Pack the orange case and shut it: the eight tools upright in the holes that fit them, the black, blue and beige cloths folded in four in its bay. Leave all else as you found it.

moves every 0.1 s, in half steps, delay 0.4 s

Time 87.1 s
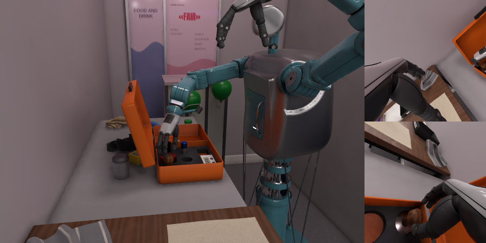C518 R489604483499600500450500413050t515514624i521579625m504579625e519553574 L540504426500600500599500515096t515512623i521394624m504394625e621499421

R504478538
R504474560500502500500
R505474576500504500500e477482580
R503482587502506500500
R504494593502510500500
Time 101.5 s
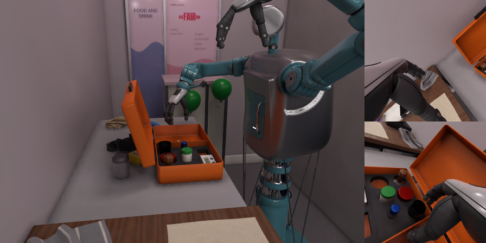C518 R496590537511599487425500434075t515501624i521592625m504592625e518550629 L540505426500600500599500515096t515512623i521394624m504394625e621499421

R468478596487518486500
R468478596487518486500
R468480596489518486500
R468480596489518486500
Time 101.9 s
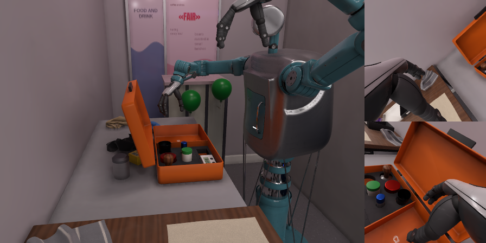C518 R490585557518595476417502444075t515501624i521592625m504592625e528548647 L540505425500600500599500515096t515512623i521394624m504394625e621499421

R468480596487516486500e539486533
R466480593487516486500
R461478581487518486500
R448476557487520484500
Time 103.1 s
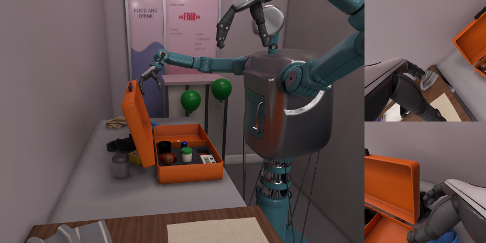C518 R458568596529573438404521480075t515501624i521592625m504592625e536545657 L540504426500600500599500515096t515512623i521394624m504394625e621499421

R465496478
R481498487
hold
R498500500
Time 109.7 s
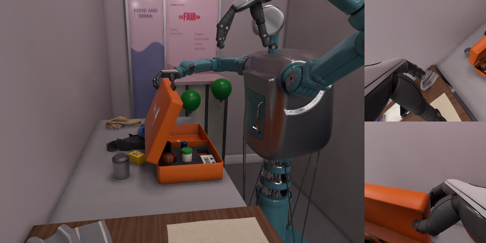C518 R477564582481565426409459487033t516523624i521571625m504571625e559545671 L540505425500600500599500515096t515512623i521394624m504394625e621499421

R525512505498500511500
R524512505498500511500
R524512505500498510500
R522514506500500510500
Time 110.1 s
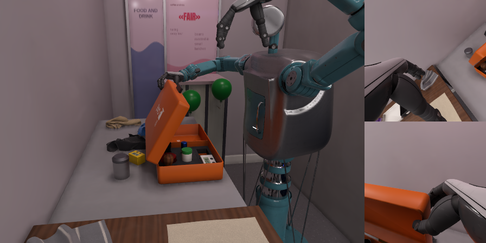C518 R482566582475561425414450488033t515523624i521571625m504571625e564545674 L540505425500600500599500515096t515512623i521394624m504394625e621499421

R519512504498498511500
R517510503498498509500e511500506
R515508503499498506500e511506504
R515510503500498508500e517518503
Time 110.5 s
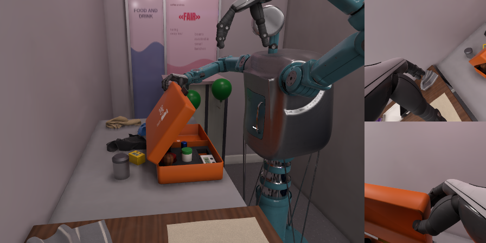C518 R487568583470558425419443489033t515523624i521571625m504571625e569545675 L540505425500600500599500515096t515512623i521394624m504394625e621499421

R517510503500498508500e523534502
R517510503500500508500e533554500
R521516504498500513500e553596489
R530522506498498519500e575638467
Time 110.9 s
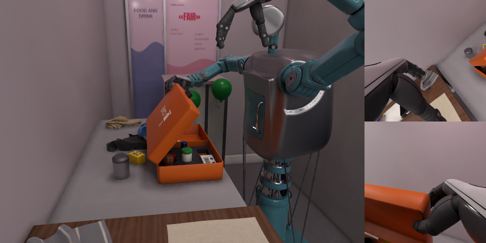C518 R490570584466555424423437489033t515522624i521571625m504571625e571545676 L540504426500600500599500515096t515512623i521394624m504394625e621499421

R532528506498498521500e592662439
R530528506498500521500e592660408
R530530506498500521500e583642387
R527530505498498519500e571610384
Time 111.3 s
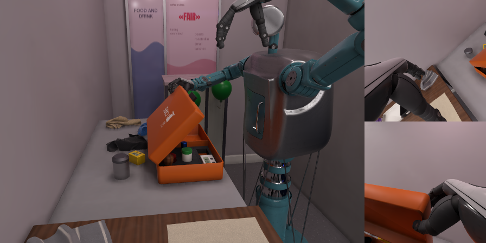C518 R494573584461550423429430490033t515522624i521571625m504571625e579558675 L540505425500600500599500515096t515512623i521394624m504394625e621499421

R525528505498498519500e554578393
R524528505498498519500
R521528504497498517500
R519526504497500515500
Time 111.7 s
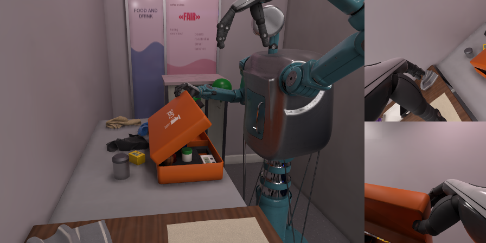C518 R501579585453542422441419492033t515522624i521571625m504571625e598591657 L540505425500600500599500515096t515512623i521394624m504394625e621499421

R515524503499500515500
R513522504500498512500
R511518504500498510500
R509516502500498508500i500494499
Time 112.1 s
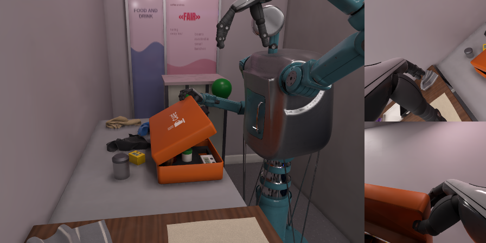C518 R505584586448533421453412494033t515522624i521570625m504571625e608605635 L540505425500600500599500515096t515512623i521394624m504394625e621499421

hold
R502502502
hold
R500498502500500500500
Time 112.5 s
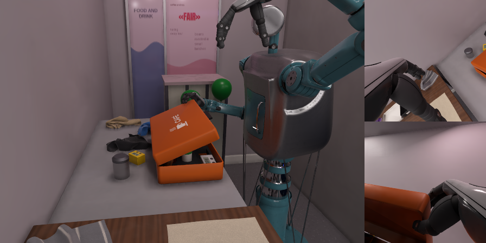C518 R508589586445527421462408495033t515522624i521570625m504571625e611608625 L540505425500600500599500515096t515512623i521394624m504394625e621499421

hold
hold
R502504502502498502500
R504508501501498504500e503498504
R507512503501500506500e505498503
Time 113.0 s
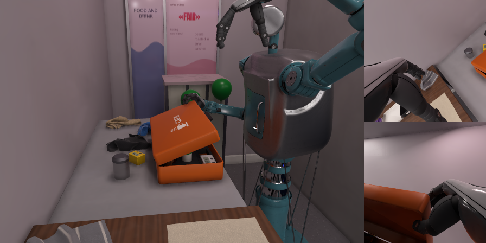C518 R508589586445526420463407495033t515522624i521570625m504571625e611608623 L540505425500600500599500515096t515512623i521394624m504394625e621499421

R509514502501500506500e506498501
R509514502500500508500e504500499
R507514503500500508500e502500502
R507512503499500506500e501498504
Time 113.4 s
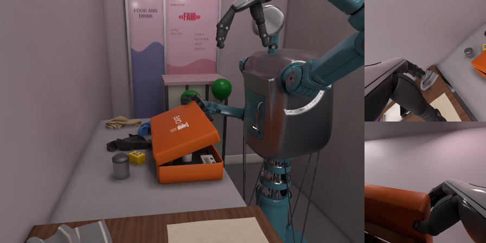C518 R509590586445525420465407495033t515522624i521570625m504571625e611608623 L540504426500600500599500515096t515512623i521394624m504394625e621499421

R505510503501498504500e501496506
Re499498506
hold
hold
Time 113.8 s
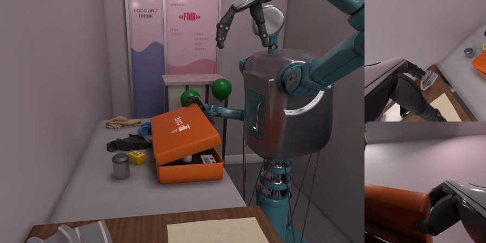C518 R510593586443521420471404496033t515522624i521570625m504571625e612609622 L540505425500600500599500515096t515512623i521394624m504394625e621499421

hold
L500500500
L499502494502498502500
L499504484505498505500
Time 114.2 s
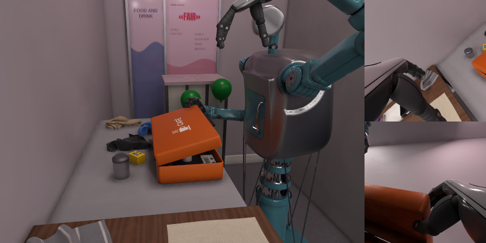C518 R511594587443519420473404496034t515522624i521570625m504571625e612609622 L540505425500600500599500515096t515512623i521394624m504394625e621499421

L496508472507496507500
L494514460510494510500
L492522449515492511500e504542479
L488528439517492515500e504550477
L481538435520492516500e497560474
L474550434522492516500e486572470
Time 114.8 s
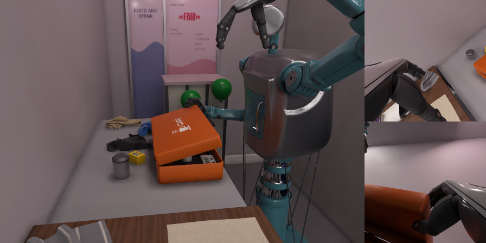C518 R511594587443519420473404496034t515522624i521570625m504571625e612609622 L539505422497600503599502517096t515512623i521394624m504394625e621502419

L466562433524490516500e480580471
L455572438524490516500e473584475
L442584446524494516500e463588479
L427594462523496514500e446588486
